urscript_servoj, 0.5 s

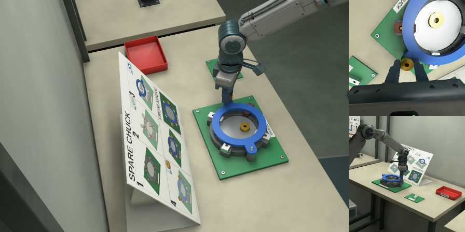R joints -1 33 -6 91 4 56 21, 610 -35 83, 0 0 -100, 47 88 0, 29. Torso joints 482. Base. Camera 781 741 938, 0 -64 -77, -100 8 -6
servoj([-0.0138, 0.5779, -0.1084, 1.5866, 0.0687, 0.9776, 0.3749])
rq_move(188)
set_torso([0.482])
set_base([0.000, 0.000, 0.0000])

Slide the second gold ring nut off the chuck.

servoj([0.1631, 0.5775, 0.1416, 1.5865, -0.0961, 0.9857, -0.5828])
rq_move(255)
